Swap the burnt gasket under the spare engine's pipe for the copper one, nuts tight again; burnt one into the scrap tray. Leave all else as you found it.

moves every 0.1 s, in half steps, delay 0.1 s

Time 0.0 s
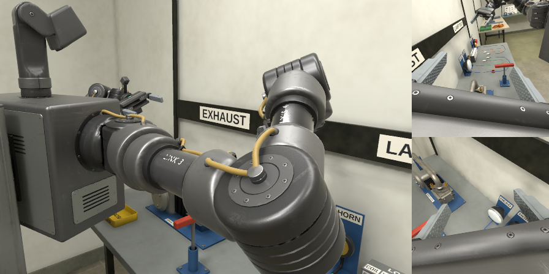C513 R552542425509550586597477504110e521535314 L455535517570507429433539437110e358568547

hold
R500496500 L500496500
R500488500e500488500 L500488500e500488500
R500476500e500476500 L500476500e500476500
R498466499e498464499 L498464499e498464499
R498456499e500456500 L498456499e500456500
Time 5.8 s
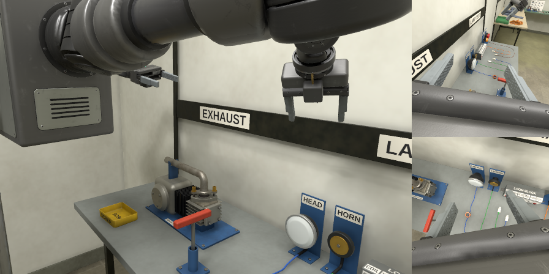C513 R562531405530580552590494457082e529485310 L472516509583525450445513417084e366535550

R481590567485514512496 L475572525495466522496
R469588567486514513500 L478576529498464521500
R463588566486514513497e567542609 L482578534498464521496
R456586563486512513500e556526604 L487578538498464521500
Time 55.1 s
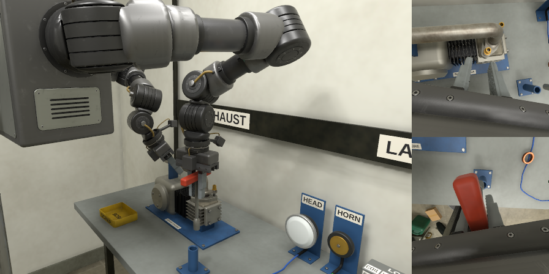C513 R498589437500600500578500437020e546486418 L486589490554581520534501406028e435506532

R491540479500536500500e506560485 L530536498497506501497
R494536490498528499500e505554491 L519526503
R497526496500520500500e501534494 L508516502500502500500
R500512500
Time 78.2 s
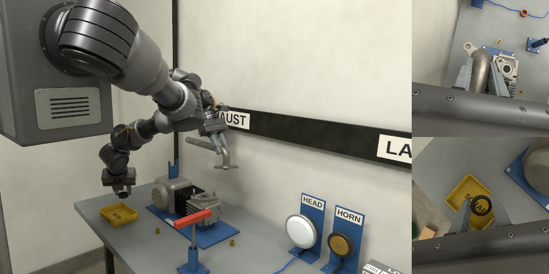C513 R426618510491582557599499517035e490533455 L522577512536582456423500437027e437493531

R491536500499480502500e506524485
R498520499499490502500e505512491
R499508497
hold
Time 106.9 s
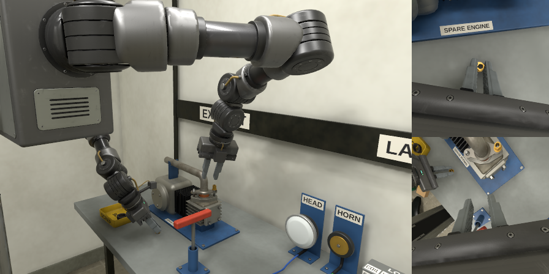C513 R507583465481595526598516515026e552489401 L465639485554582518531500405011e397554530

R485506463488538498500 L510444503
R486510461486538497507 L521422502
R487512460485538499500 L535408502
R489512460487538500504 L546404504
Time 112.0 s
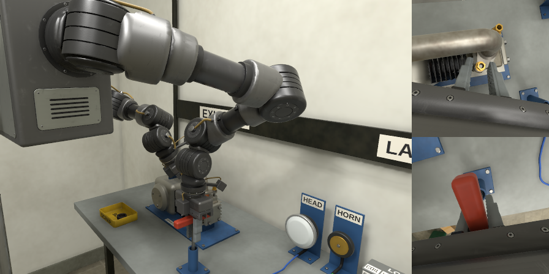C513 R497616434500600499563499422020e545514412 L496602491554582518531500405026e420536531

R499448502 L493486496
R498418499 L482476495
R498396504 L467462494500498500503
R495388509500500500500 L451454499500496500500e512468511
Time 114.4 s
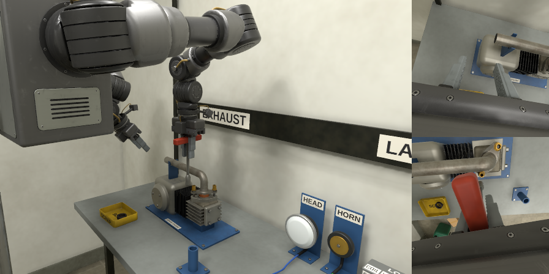C513 R490574489500600500575499433020e524477446 L446578531549577540563500423048e403489555

R511502513494500495500
R517506520491500491500
R515508519491502491500
R508510515
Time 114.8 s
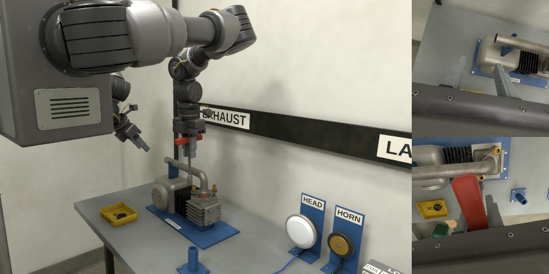C513 R492575492504600496575494434020e519478450 L446578531549577541563500423048e403489555

R504510505
R505506494
R510502489502498501500
R510500489503494504500
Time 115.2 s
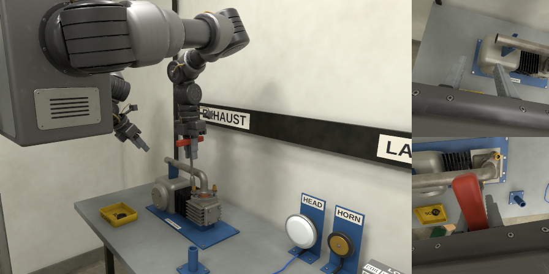C513 R493576493506600494574492433020e519479450 L446578531549577541563500423048e403489555

R509500491505492507500
R506500492507502508500
R506502492507514508500
R503502495504510505500
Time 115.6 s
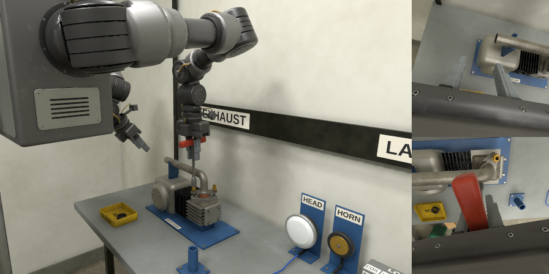C513 R495577491502600499575498434020e524480445 L446578531549577540563500423048e403489555

R500504500501498503500
R497502501
hold
hold
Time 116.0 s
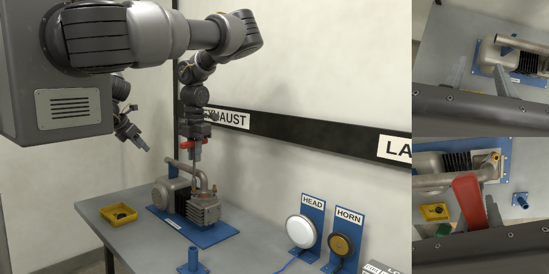C513 R495578491500600500574500433020e525480445 L446578531549577541563500423048e403489555

hold
hold
R498504499
R498510499500508500500
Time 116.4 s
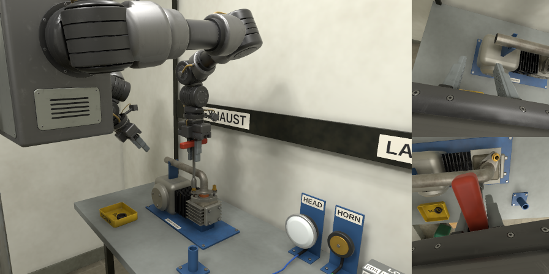C513 R495577491500600500574500433020e525480445 L446578531549577541563500423048e403489555

R498510499499544502500
R500504500499588502500
R500500500499616502500e510524494
R498502499502616501540e507514495
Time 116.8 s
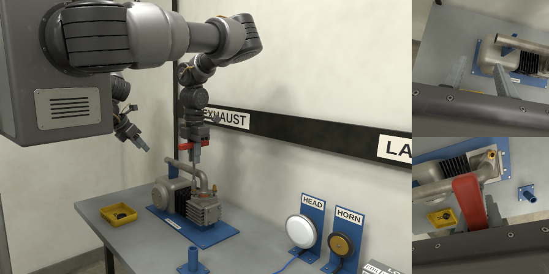C513 R495579491500600500545500411020e526485445 L446578531549577541563500423048e403489555

R498500499502578501540
R498500499500534500540
R500500500500506500540
R500500500500500500540
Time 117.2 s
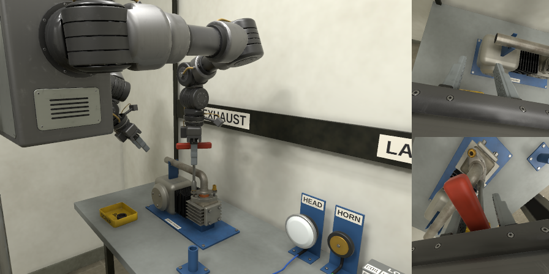C513 R495579491500600500502500400057e526485444 L446578531549577541563500423048e403489555

R500500500500500500540
R500500500500500500532
hold
hold
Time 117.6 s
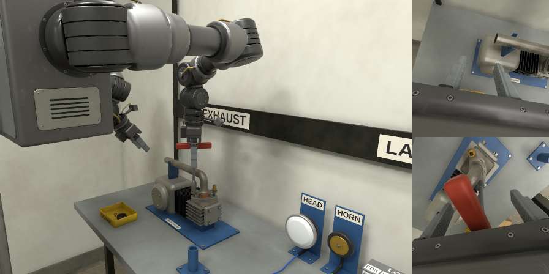C513 R495579491500600500501500400110e526486444 L446578531549577541563500423048e403489555

hold
R499496502
R498482512511500497500
R492464528521498495500
R464452542527488492500
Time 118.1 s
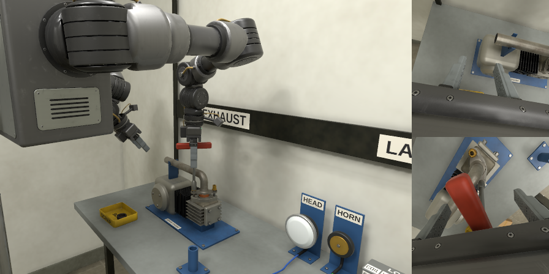C513 R495577493501600504502504400110e527484444 L446578531549577541563500423048e403489555

R436450553526478489500
R425452562526470484500e450460539
R437454569524470483500
R468462569522470484500
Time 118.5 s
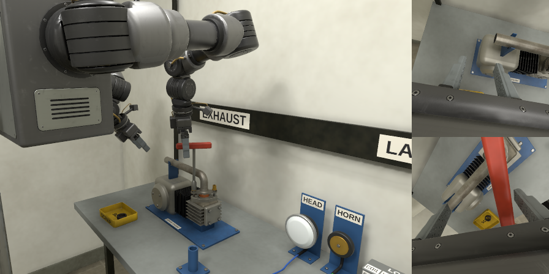C513 R484568503507597522517521404110e519477450 L446578531549577541563500423048e403489555

R497470566516470486500 L500500500
R529486552508472489500
R549496535501472489500
R563504506498472490500
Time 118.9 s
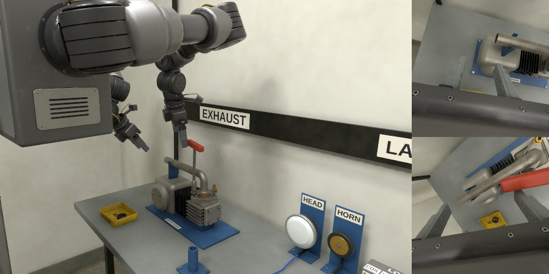C513 R484563515510594533538527411110e517475451 L446578531549577541563500423048e403489555

R560504480498470490500
R549504449497472492500
R531504428496472491500
R504506414497472489500
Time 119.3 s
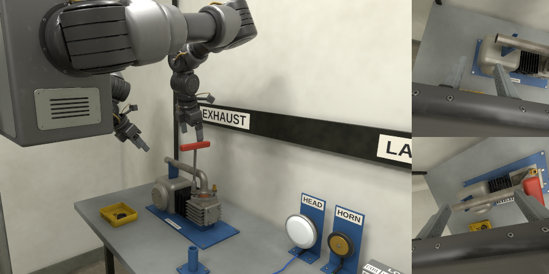C513 R495564510509594533555522420110e525473443 L446578531549577540563500423048e402489555

R475506415497470489500e519482476
R446506427497472489500e496478500
R426504443496472491500
R413506472496472491500
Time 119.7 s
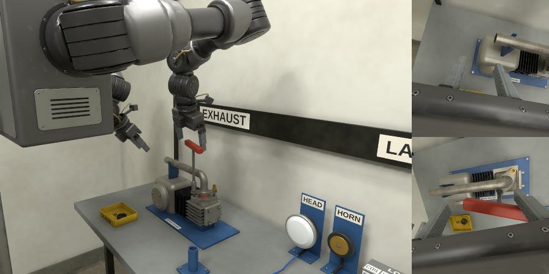C513 R489565494510594533571517432110e526470442 L446578531549577541563500423048e402489555

R412506499496472491500
R424506528497472489500
R442504546497472489500
R471504559497470489500
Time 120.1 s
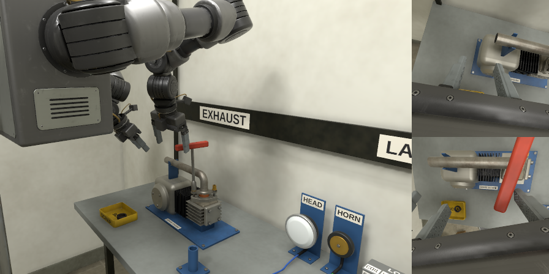C513 R474566495510594533584510447110e514470452 L446578531549577541563500423048e402489555

R500506561496470491500
R532506551497472492500
R555506533497472492500
R570506505498472490500e537492472
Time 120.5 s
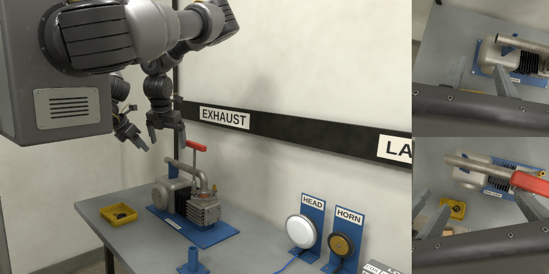C513 R475567506510594532593503464110e513472453 L445578531549577541563500423048e402489555

R573506477498472490500
R564504447498472490500
R548504426497472489500
R519506413497472489500
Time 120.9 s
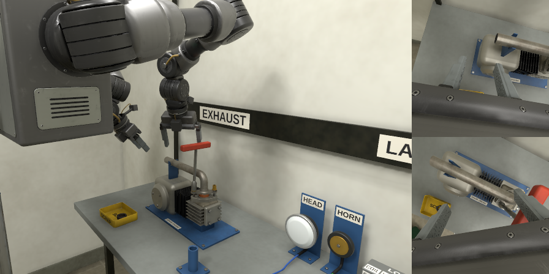C513 R488569501510594533598496482110e523469445 L446578531549577541563500423048e402489555

R495506407497470489500
R465506416496472491500
R443506432496472491500e473488522
R428506460496472491500
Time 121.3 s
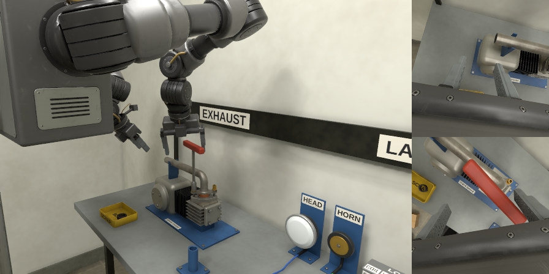C513 R486570484510594533599489502110e524468443 L446578531549577541563500423048e402489555

R425506488497472489500
R433506519497472489500
R450506539496472491500
R480504555496472491500
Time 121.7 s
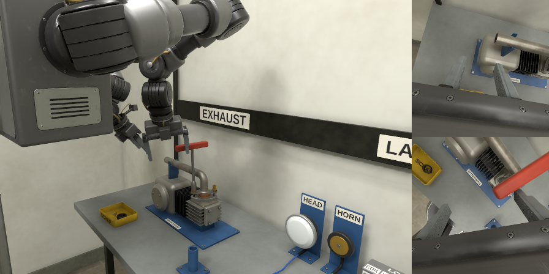C513 R473571483510594533596482521110e512468452 L445578531549577541563500423048e402489555

R506504562496470491500
R539504554498470490500
R563504540498472490500e535502476
R581504513498472490500e550494461
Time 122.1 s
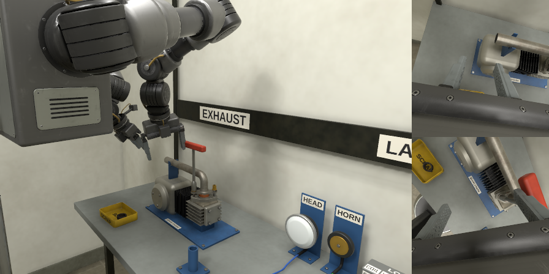C513 R475572494510594533589477540110e514469451 L446578531549577541563500423048e402489555

R586504486497472489500
R580502456498470490500
R565502432497472492500
R540502415496472491500
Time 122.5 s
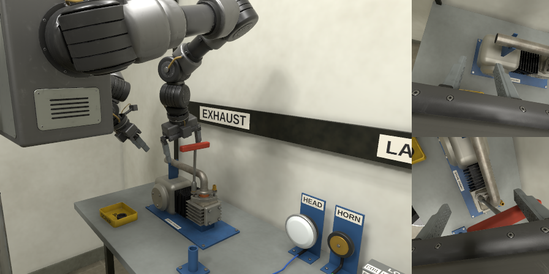C513 R490573490510594533578472556110e526468441 L446578531549577540563500423048e402489555

R513504410497472489500
R482504418497472489500
R460504434496472491500e483492516
R442502460496472491500
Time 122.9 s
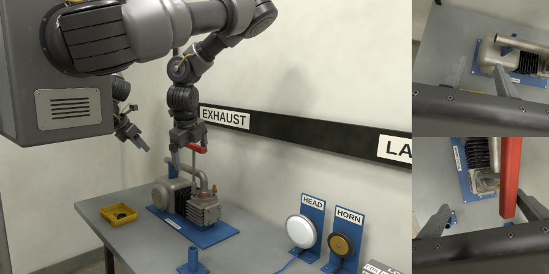C513 R492573474510594533564468570110e529467437 L446578531549577541563500423048e403489555

R437502487497472489500
R442502520497472489500
R455502542497472489500
R484502561496472491500
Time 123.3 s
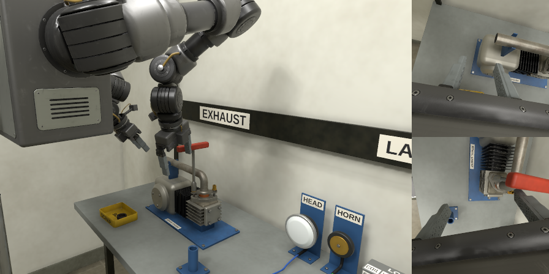C513 R481574473510594533547466582110e519466447 L445578531549577541563500423048e403489555

R509500568496470491500
R543500565497470492500
R565500552498470490500e533502472
R584500528498472490500e548496455
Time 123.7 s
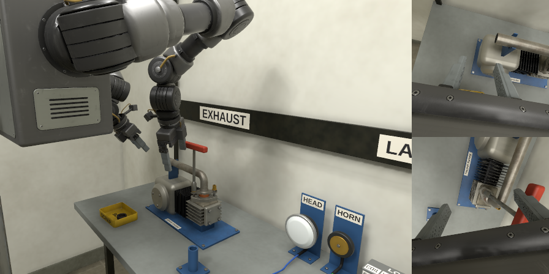C513 R484574485510594532527466590110e522467445 L445578531549577541563500423048e402489555

R591498503498472490500e557498442
R588498474498472490500e573512425
R578498455498474490500e570516422
R547500462498482495500e548514444
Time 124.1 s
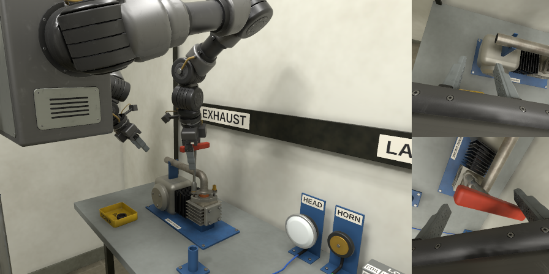C513 R500574485510594533508466594110e534468433 L445578531549577540563500423048e402489555

hold
R502500496
hold
hold
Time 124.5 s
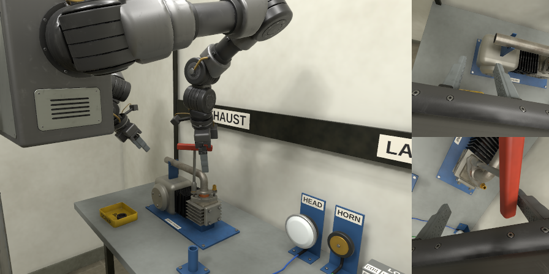C513 R505574481509594533502467594110e537469429 L446578531549577541563500423048e402489555

R498500499
R498500499498500499500
R490506511487500502500
R475512525473500508470
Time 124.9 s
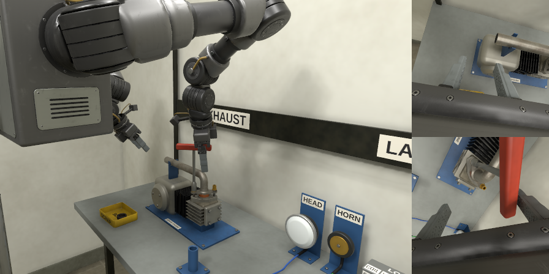C513 R505574481510594532502468595110e535469431 L446578531549577541563500423048e402489555

R461520540462500512500
R455524547460500513460
R460524538468500510460
R473522526476500508473
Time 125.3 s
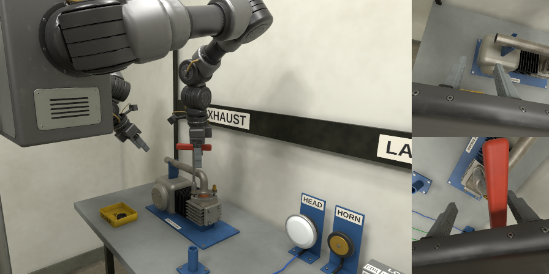C513 R497578489503600508503492600070e524472444 L445578531549577541563500423048e403489555

R485514510487500504500
R495508502
hold
R500500500500500500460
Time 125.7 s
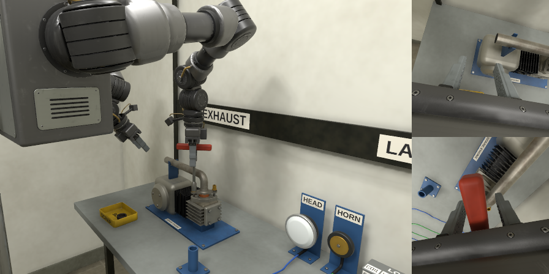C513 R495580491500600500504500600051e521474448 L446578531549577541563500423048e403489555

R500500500500500500460
R500500500500500500463
hold
hold
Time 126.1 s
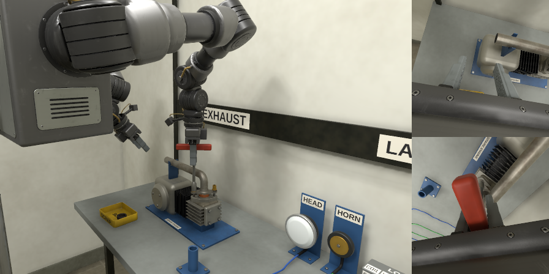C513 R494581491500600500504500600020e521474448 L446578531549577541563500423048e402489555

hold
R500500500500504500500
R502500501500536500500
R502500501500574500500
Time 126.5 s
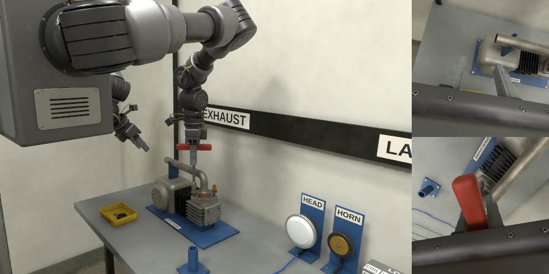C513 R495581491500600500506500600020e521475448 L446578531549577541563500423048e402489555

R500500500500600500500
R501500498500608500500
R501500498500610500500e510520494
R501500498500608500500
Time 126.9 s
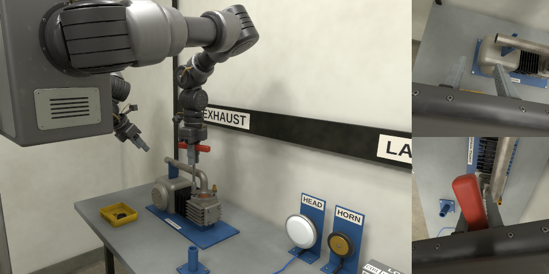C513 R495580491500600500565500576020e524480446 L446578531549577541563500423048e402489555

R499500497500608500500
R499500497500608500500
R499500497500608500500
R498500499499608502500
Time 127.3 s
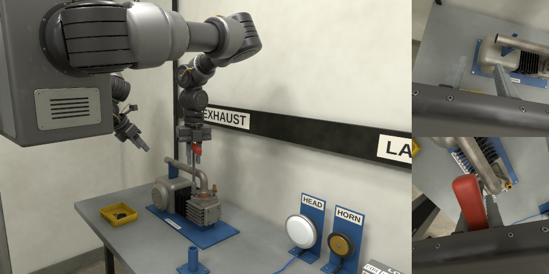C513 R495580491500600501599500514020e525484445 L446578531549577541563500423048e403489555

R498500499499610502500e504518497
R498500499499610502500e500504500
R496500498500610500500
R496500498500606500500e500504500
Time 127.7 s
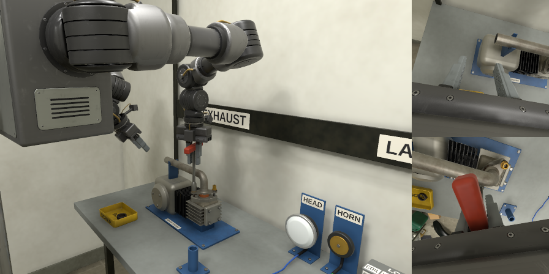C513 R495580491500600500584500446020e526486445 L446578531549577541563500423048e402489555

R496500498499574502500
R496500498499534502500
hold
hold
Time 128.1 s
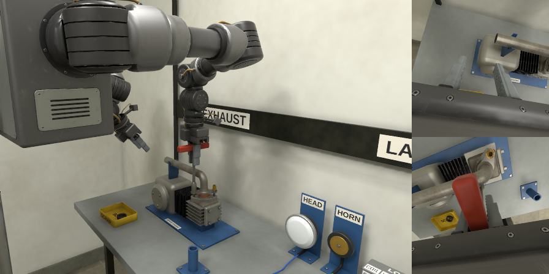C513 R495581491500600500555500416020e526487444 L446578531549577541563500423048e403489555

R496492498
R496484498
R496468498e498468499
R496450498e496452500
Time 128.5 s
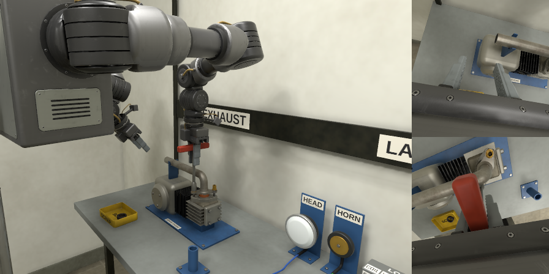C513 R495579491500600500555500416020e526486444 L446578532549577540563500423048e403489555

R497444492500502500500e498440495
R500456482500506500500e507452486
R510470467500512500500
R520482457499520502500
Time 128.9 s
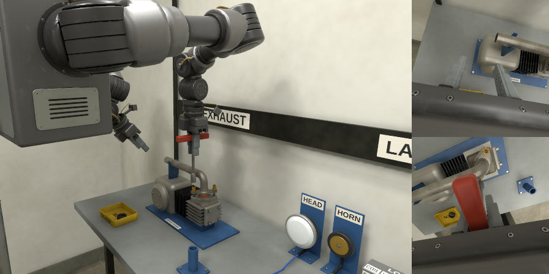C513 R495570488500600500551500414020e527476442 L445578531549577541563500423048e402489555

R536494453499526502500
R548498460500528500500
R559498479500528500500
R563498501500528500500
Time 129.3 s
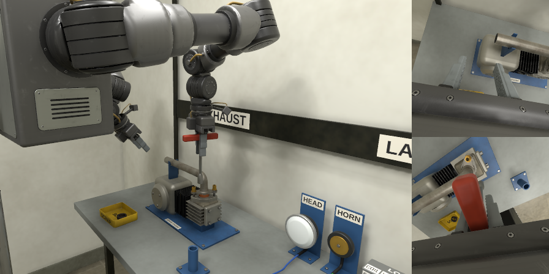C513 R504570481500600500535500406020e535476434 L446578531549577541563500423048e402489555

R558500523500530500500
R546504538501528498500
R526508545501524498500
R510510546501520498500
